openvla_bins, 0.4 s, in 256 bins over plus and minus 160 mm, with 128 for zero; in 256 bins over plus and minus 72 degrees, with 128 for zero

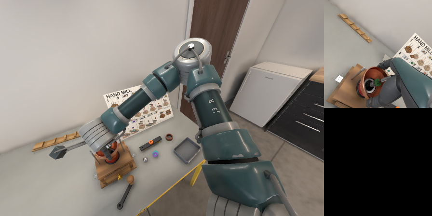R -244 176 475, -2 79 61, -55 -52 66, 86, tips 15 -2 125, 23 99 126, 6 99 126, -10 43 56, -22 42 51. Base. Camera 587, 0 -79 -61

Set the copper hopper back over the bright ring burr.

128 127 128 128 128 128 231 127 110 128 129 138 126 127 136 128 128 128 128 128 128 128 128 128 128
